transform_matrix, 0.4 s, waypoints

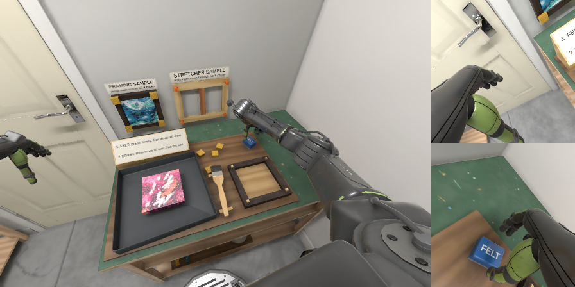R 609 -414 883, 0 1 -100, 26 -97 -1, 66, tips 15 6 124, 24 87 125, 6 88 125, -10 40 66, -22 39 60. L 598 388 1010, 0 0 -100, -100 0 0, 96, tips 15 12 123, 21 -106 124, 4 -106 125, -13 -107 122, -28 -104 102. Base. Camera 101 -28 1429, 66 -25 -71, -35 -94 0
right matrix: 0.965 0.261 0.000 0.609 0.261 -0.965 0.009 -0.414 0.003 -0.009 -1.000 0.883; gripper: 0.066; thumb: 0.015 0.006 0.124; index: 0.024 0.087 0.125; middle: 0.006 0.088 0.125; ring: -0.010 0.040 0.066; little: -0.022 0.039 0.060
left matrix: 0.001 -1.000 -0.003 0.598 -1.000 -0.001 0.000 0.388 0.000 0.003 -1.000 1.010; gripper: 0.096; thumb: 0.015 0.012 0.123; index: 0.021 -0.106 0.124; middle: 0.004 -0.106 0.125; ring: -0.013 -0.107 0.122; little: -0.028 -0.104 0.102
base: 0.000 0.000 0.000

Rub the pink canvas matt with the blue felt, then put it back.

right matrix: 0.965 0.261 0.000 0.610 0.261 -0.965 0.009 -0.414 0.003 -0.008 -1.000 0.865; gripper: 0.056; thumb: 0.015 0.011 0.124; index: 0.024 0.082 0.125; middle: 0.006 0.083 0.125; ring: -0.010 0.041 0.066; little: -0.021 0.039 0.060
left matrix: 0.001 -1.000 -0.002 0.598 -1.000 -0.001 0.000 0.388 0.000 0.002 -1.000 1.010
